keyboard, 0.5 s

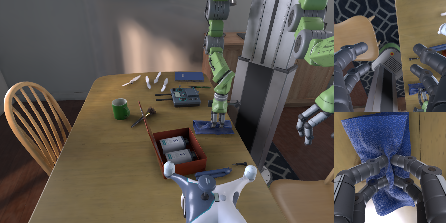R 238 636 862, 0 100 2, -9 2 -100, 2, tips 18 -9 145, 18 8 145, -18 9 145, -18 -8 144. L 415 381 460, -1 100 0, -100 -1 10, 67, tips 18 41 146, 18 -41 147, -18 -42 147, -18 42 146. Camera 672, 0 54 84, 100 0 0

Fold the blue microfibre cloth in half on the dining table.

R> d4 f4 w1 q1 x2
